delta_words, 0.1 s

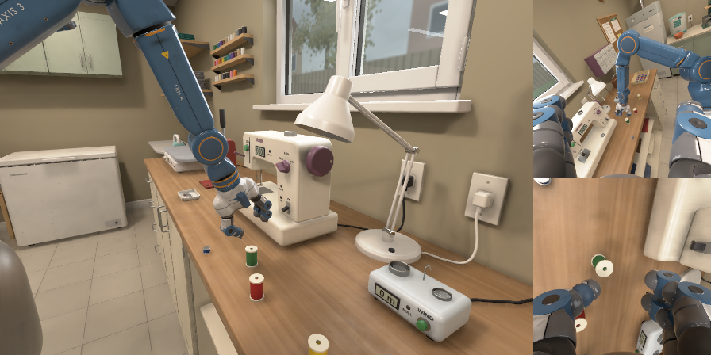R -44 266 583, 34 90 28, 74 -44 50, 46, tips 0 -35 116, 15 33 117, -15 33 118. L -547 -195 694, 84 16 -52, -54 38 -75, 115, tips 0 72 116, 15 -71 117, -15 -71 117. Camera 388, 0 26 97, 100 1 0

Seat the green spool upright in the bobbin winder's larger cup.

R down 32 near 1 tipaway 1 tipright 2 open 1t500500500i500500500m500500500 L right 0
